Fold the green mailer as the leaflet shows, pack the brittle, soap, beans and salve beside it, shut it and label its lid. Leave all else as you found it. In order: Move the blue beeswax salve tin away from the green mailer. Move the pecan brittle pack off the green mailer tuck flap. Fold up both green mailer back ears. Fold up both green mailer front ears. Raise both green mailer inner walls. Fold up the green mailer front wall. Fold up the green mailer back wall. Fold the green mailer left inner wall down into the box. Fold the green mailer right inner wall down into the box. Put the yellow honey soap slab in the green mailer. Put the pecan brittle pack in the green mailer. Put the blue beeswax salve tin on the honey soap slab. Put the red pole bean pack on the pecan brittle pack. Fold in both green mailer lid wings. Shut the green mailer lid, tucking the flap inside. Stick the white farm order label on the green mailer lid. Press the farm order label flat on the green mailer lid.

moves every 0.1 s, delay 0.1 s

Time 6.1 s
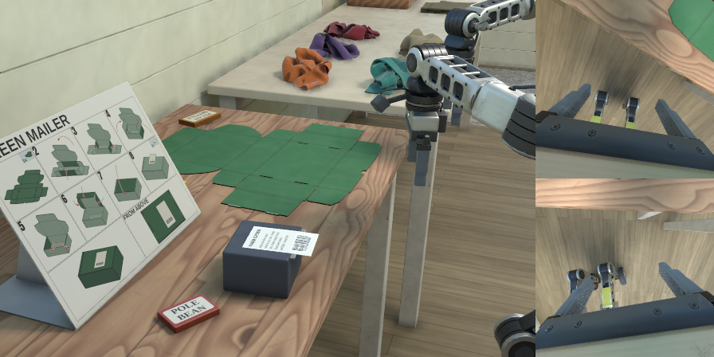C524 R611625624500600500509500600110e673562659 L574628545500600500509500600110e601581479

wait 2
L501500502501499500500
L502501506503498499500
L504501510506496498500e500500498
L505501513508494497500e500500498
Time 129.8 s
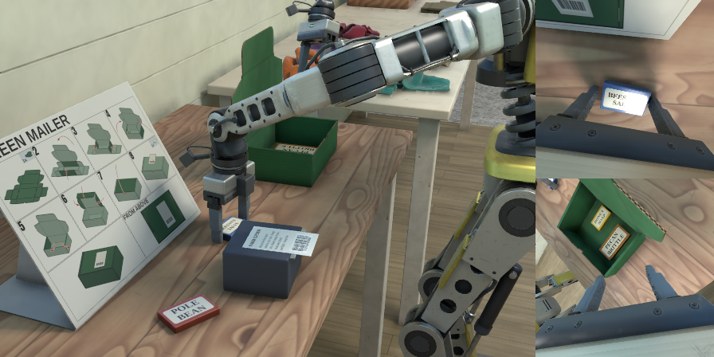C524 R529609665482588456437524574068e610554702 L484654532500600500549500587085e533565491

R496491513495485511500
R495491512495485511500
R495491512495485511500
R492491512495485511500
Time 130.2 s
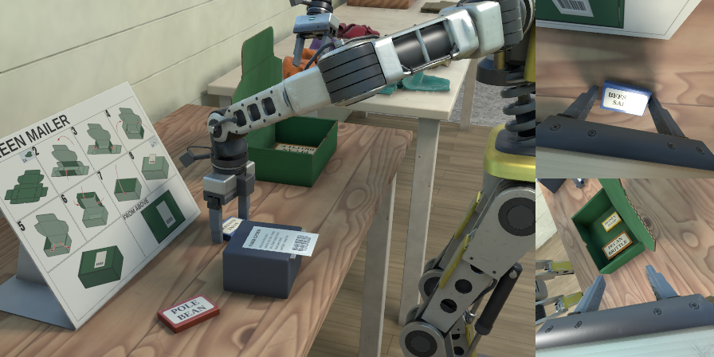C524 R527605670480581445419517556068e610556702 L484654532500600500549500587085e533564492

R489491512495486512500
R480491512495486512500
R472490511496487511500
R470492508497490508500
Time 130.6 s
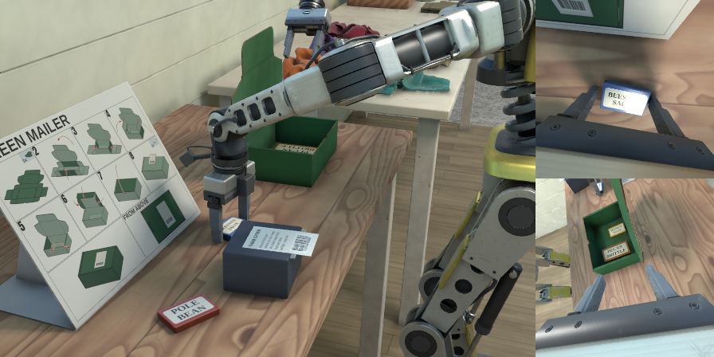C524 R519601675479573435407506537068e602559698 L484654532500600500549500587085e533564492

R474495505498493506500
R485498503
hold
R500500501
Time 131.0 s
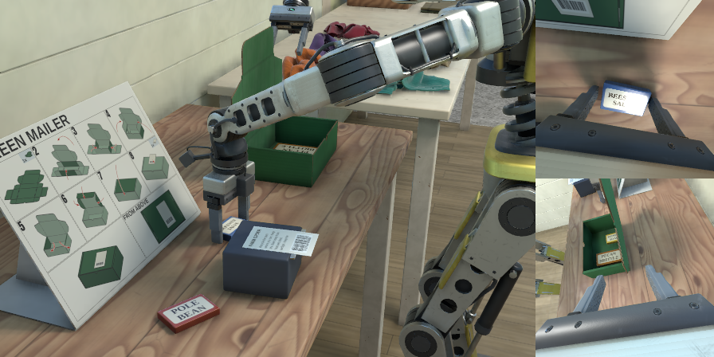C524 R512599677479571433405502531068e592559691 L484654532500600500549500587085e533564492

hold
L500500500500500500484
hold
hold
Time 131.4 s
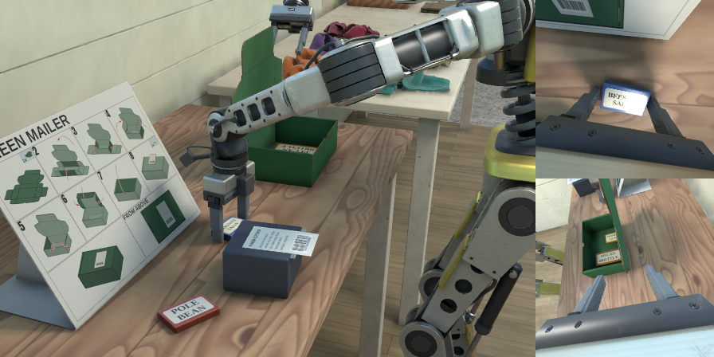C524 R512599677479571433405502531068e592559692 L484654532500600500549500587071e533564492

L500500500500500500497
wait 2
L500489500
L501477502
L507465511500498500500e502484493
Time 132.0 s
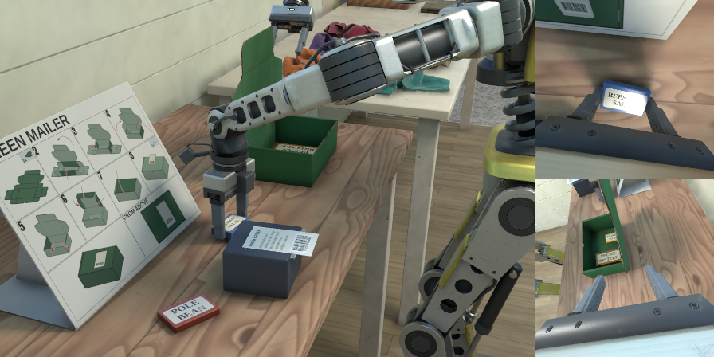C524 R512599677479571433405502531068e592559692 L484649533500600500549500587070e533563490

L514461522500496500500e501482495
R500500500 L519464534500495500500e497486502
L520472541500496500500e492490511
L521479547500497500500
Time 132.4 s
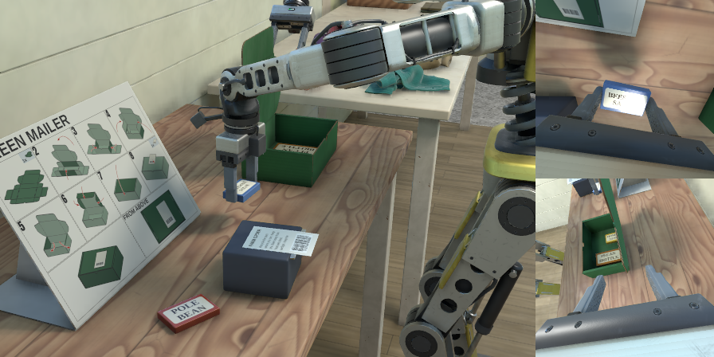C524 R512599677479571433405502531068e592559692 L491634546500600500543500590070e532556491

L521483549500497500500
L521485550
L521486550500498499500
L523489549500498499500e486496534
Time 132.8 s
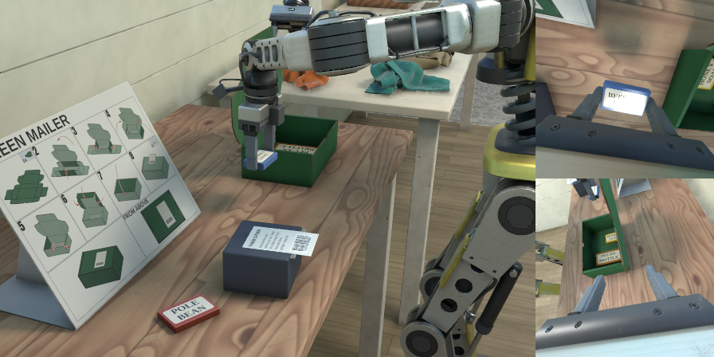C524 R512599677479571433405502531068e592558692 L500628567500600500540500592070e527555502

L523490550500498500500e487494537
L524491550500498500500
L524492549500498500500
L525495549501497500500
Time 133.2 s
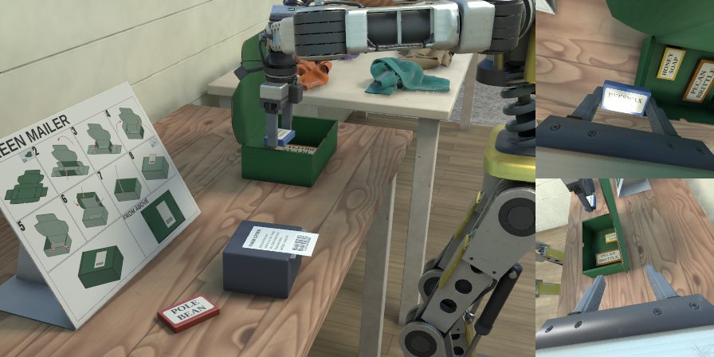C524 R512599677479571433405502531068e592559692 L511624588500600499537501593070e522554518

L525498548501497500500
L521509541500496500500e499506539
L516521531500496500500e501509533
L509532517
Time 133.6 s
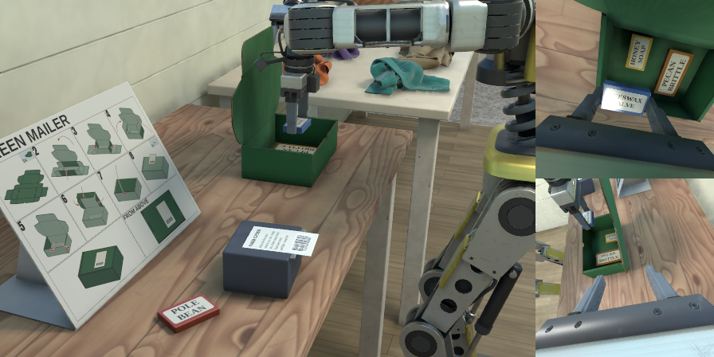C524 R512599677479571433405501531068e592559692 L520627605500600499532501595070e521557535

L503538506
L500541500
L500540499
L500532500
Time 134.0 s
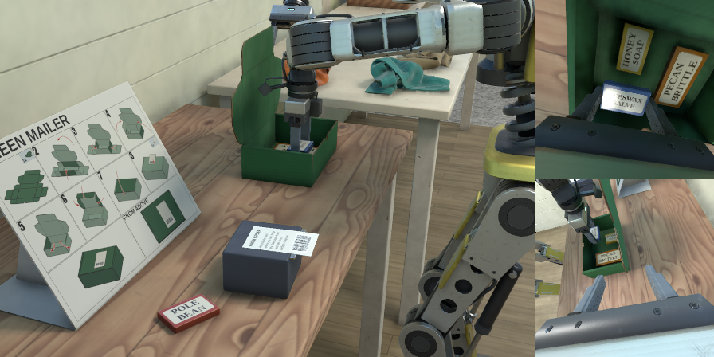C524 R512599677479571433405502531068e592559692 L521644606500600500532500595070e523566538

L500524500
L500517500
L500512500
L499506500
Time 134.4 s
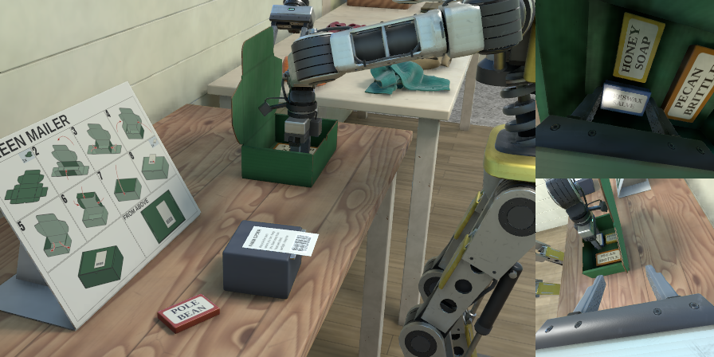C524 R512599677479571433405502531068e592559692 L521652607500600500532500595070e524571540

hold
L500500499500499500500
hold
L500500500
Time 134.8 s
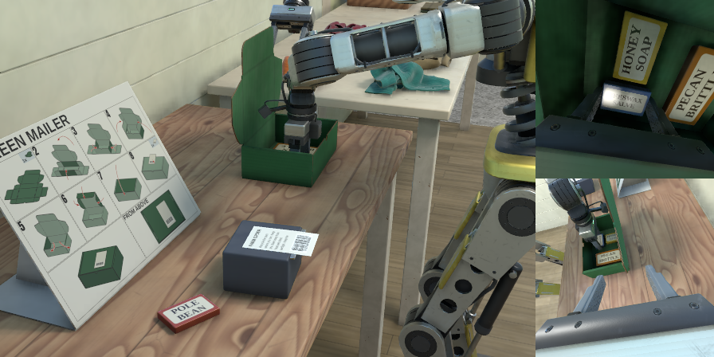C524 R512599677479571433405502531068e592559692 L521653606500600500531500595070e524571539

L500500500500500500508
Le500498501
hold
hold
